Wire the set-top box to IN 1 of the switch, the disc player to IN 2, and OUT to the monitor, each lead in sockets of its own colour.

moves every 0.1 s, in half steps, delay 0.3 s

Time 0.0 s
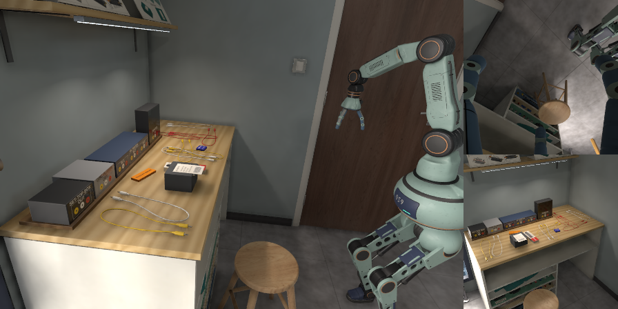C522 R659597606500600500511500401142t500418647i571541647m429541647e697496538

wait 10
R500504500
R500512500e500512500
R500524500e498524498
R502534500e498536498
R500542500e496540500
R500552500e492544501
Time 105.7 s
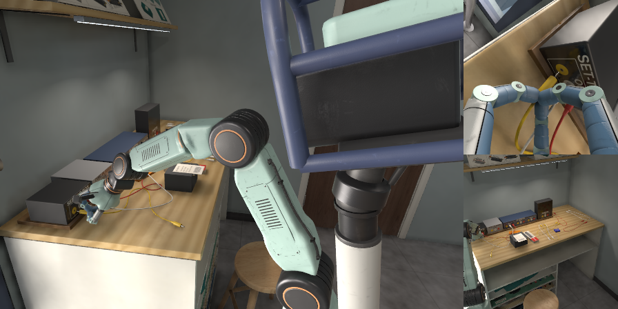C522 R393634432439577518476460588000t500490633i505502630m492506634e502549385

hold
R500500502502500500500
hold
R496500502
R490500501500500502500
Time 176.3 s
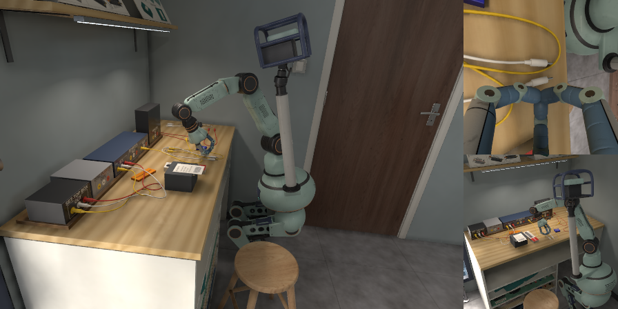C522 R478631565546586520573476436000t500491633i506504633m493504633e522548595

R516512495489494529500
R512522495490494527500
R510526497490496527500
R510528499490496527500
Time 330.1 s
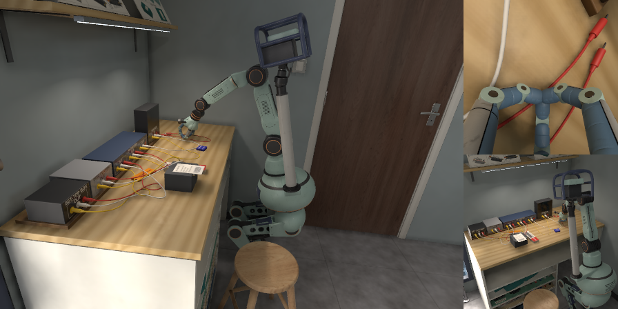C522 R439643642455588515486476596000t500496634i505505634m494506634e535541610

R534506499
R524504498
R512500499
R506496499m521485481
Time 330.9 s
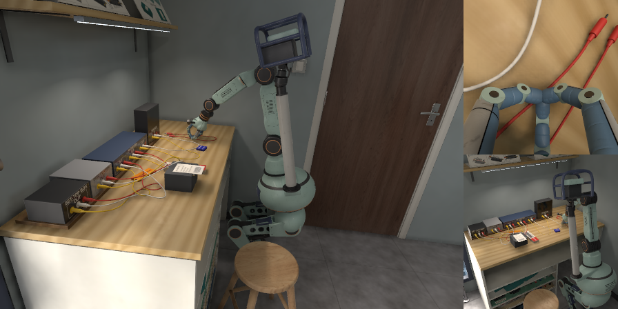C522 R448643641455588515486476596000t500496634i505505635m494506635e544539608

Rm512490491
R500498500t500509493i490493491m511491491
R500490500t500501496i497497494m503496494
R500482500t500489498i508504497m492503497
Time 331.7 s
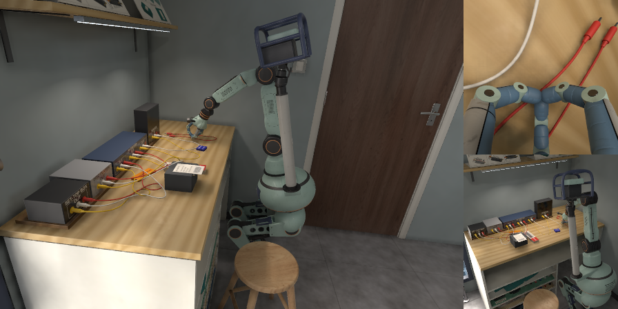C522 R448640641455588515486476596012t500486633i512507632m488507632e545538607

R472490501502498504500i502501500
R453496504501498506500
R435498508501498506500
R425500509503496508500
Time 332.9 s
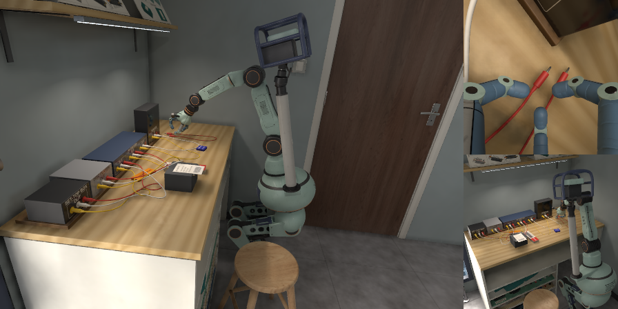C522 R422635644447583515484473595032t500476633i521512633m479512632e530544612

hold
R493516505500498502500t500503500i498499500m502499500
R485532511502496502500t500506500i495497500m504498500
R485536509502496500500
R493528505500496500500t500504500i495497500m504498500
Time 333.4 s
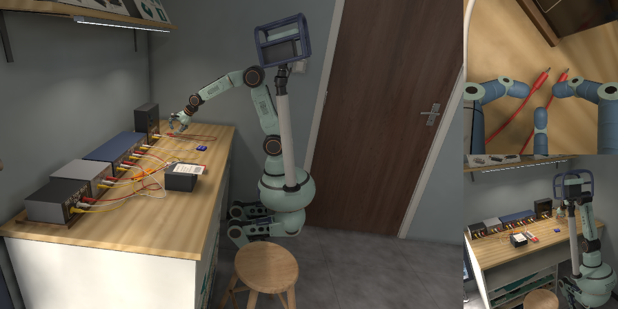C522 R421636644446583515484472595031t500477633i521512633m479512632e529544612

R498518502t500503500i495497500m504498500
R500510500500498500500t500503500i495497500m504498500
R500508500t500503500i495497499m504498500
Rt500504500i495497499m504497500
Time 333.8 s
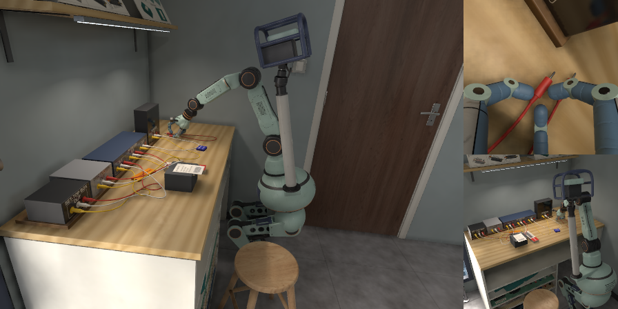C522 R419643645446583514481472594017t500483632i514508633m485509632e524546614

Rt500504500i495497500m504497500
Rt500504500i500501500m504497500
Rt500499500i501501500m504498500
R500504502t500501499i499500500m501500500
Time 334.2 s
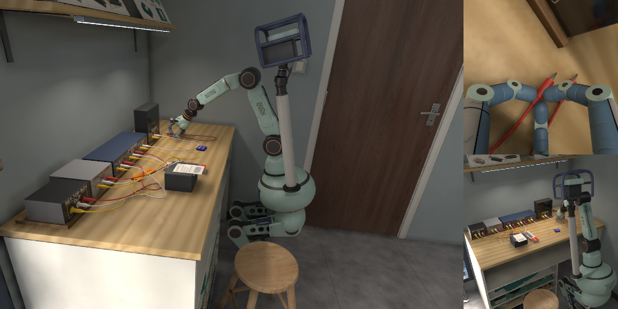C522 R419643645445583514481472594009t500486633i510506632m489507633e524546614

R500494502t500504497i494497497m504497496
R500484500t500504498
R500472496t500504498
R499466494t500504498i498498499m505496496
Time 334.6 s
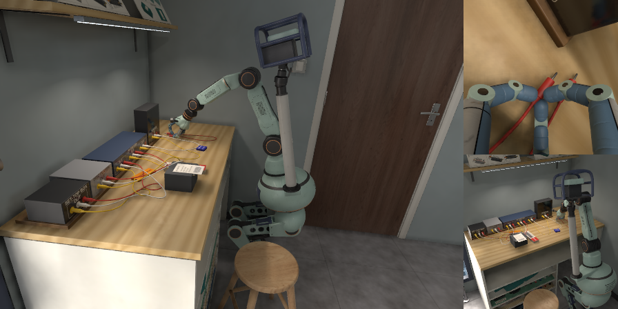C522 R419642646446583514481472594007t500487633i510506632m491506633e525546614

R499468490t500505497i497498498
R499474486i497498498m506495495
R499484490t500506497i496498498m507495495
Rm508494494
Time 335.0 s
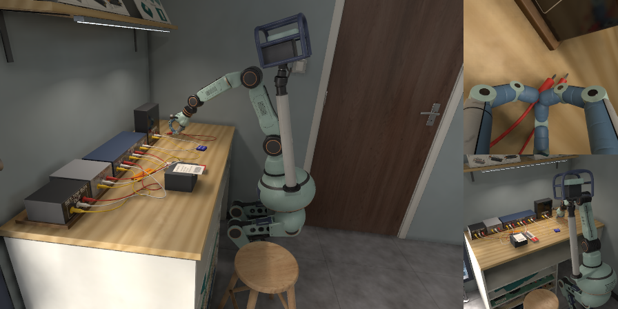C522 R419636644446583514481472594002t500489632i506503629m492506632e527545613

Rt500506496i495497497m509494493
Rt500507495i494497496m510493492
Rt500508495i493496496m511493492
R500498498i493496495m511492491
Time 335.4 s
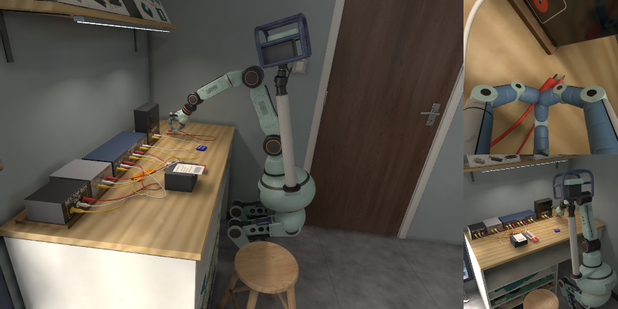C522 R419634643446583514481472594001t500490632i505503629m492506632e528544612

R503486488500500502500t500509494i492495494m512492490
R506470472498498504500
R512452457495498506500
R515442443495498506500
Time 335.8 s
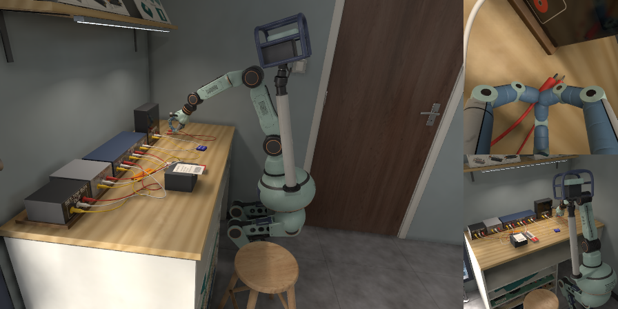C522 R419632641445582513481472594001t500490633i505502629m492506633e529544612

R514440431493496505500
R511444421493496505500
R506460412493496507500t500510493i490495493m514491489
R499474403493496507500i491495493m513492489
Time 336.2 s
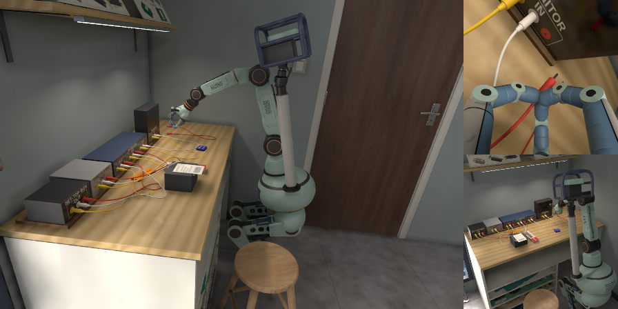C522 R422619628441580509480475595001t500490633i505502629m492506633e539540609

R493490401491496507500i490495493m514491489
R489504401491496507500m514491488
R483518404493496507500t500512491i489494491m515490486
R474532409493496507500t500510493i491495493m513491489
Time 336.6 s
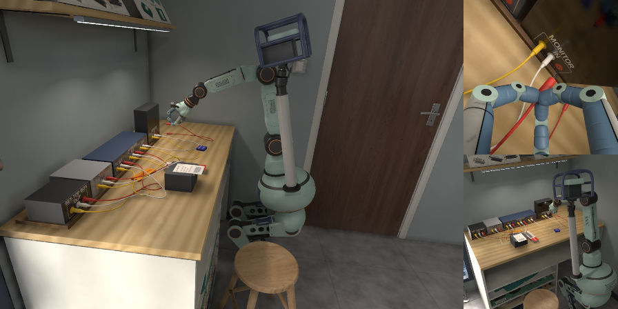C522 R422615607436577504479478595001t500490633i505502630m492506633e544539608

R465548423491498505500t500511492i489494492m515490487
R460558436491498505500t500513491i488493490m516489485
R464556455493496505500t500514489i486492488m518489483
R473548469495498506500
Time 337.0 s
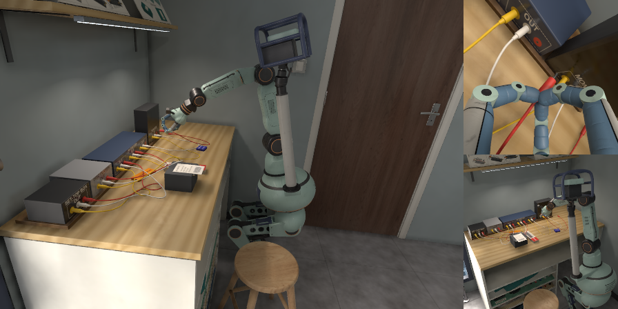C522 R416621590433574500479481596001t500490633i505502630m492506633e536541606

R481538486496498504500
R488528495t500511492i490494493m514491488
R496514502498500502500i491495493
hold
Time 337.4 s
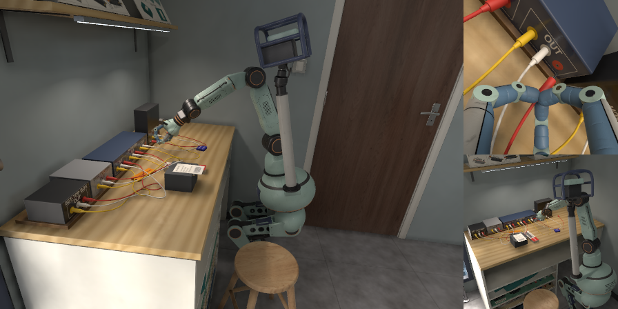C522 R409633582431572496478484596001t500490633i504502630m492506633e527545604

R500502502
hold
R500500500
hold
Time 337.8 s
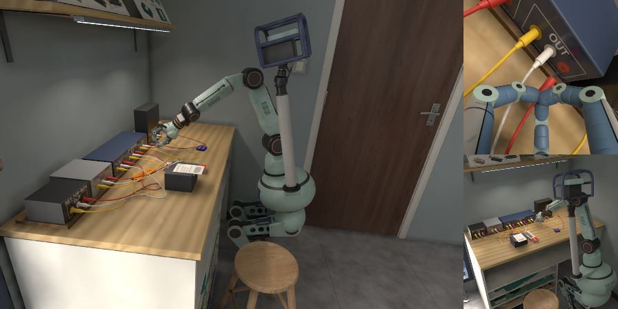C522 R409634582430571495478485596001t500490633i504503630m492506633e526545604

hold
hold
hold
hold
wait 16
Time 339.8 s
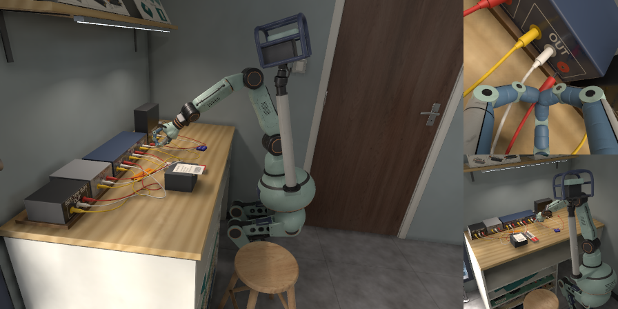C522 R409634582430571495478485596001t500490633i504503630m492506633e526545604

R490498501500504498500
R482496502500506496500
R482498500
R486500501
R486500503
R488500503500502500500
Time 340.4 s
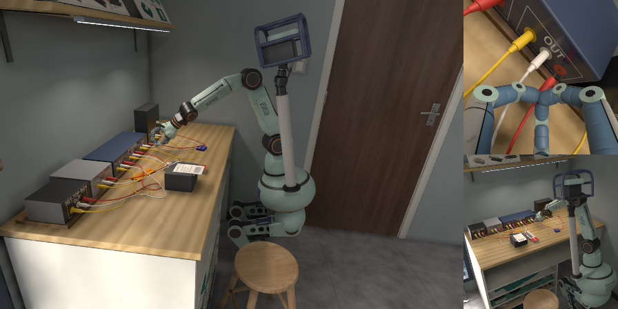C522 R406633583432573497480485597001t500490633i504503630m492506633e523546603

R492498501
Ri489494491m515490486
Rt500513491i488493490m517489485
Rt500514489i486492488m518488483
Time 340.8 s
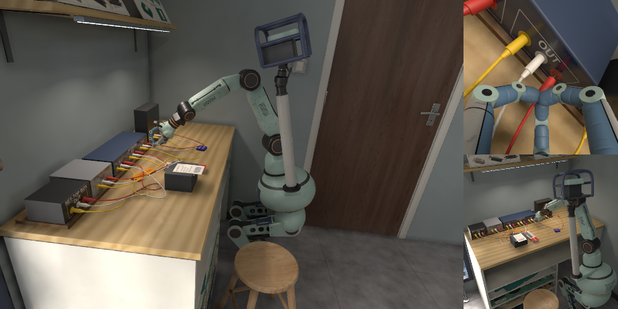C522 R404633583432573498481485597001t500490633i504503630m492506633e522547603

hold
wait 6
R498500500
hold
hold
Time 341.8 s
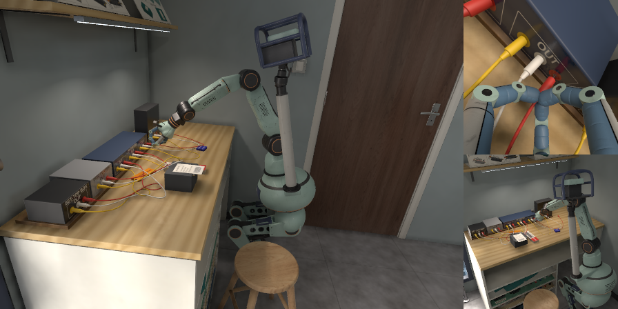C522 R404633583432573498481485597000t500490633i504503630m492506633e522547603

Rt500510492i491495493m514491488
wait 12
R486502501502500502500
R476502502502500504500
R478502502t500512492i489494492m516490487
Rt500513491i488493490m518489485
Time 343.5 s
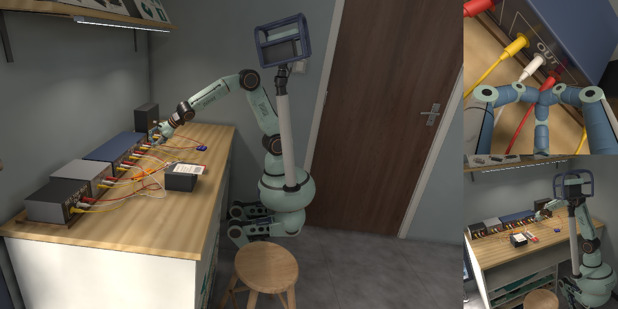C522 R403633583431573498481485597001t500490633i504502630m492506633e521548602

R496502500t500515490i487492489m519488483
R504500500
R504502500i487492488
Rt500511492i490494492m515490487
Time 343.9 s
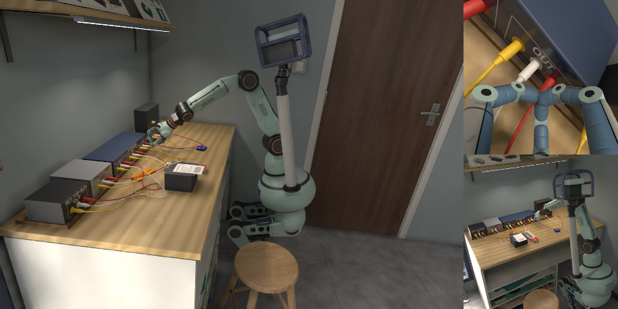C522 R401633583430572498481484597001t500490633i504502630m491506634e520548602

hold
Rt500512491i489493491m516489486
Rt500514490i487492489m517488484
Rt500515489i486491487m519487482
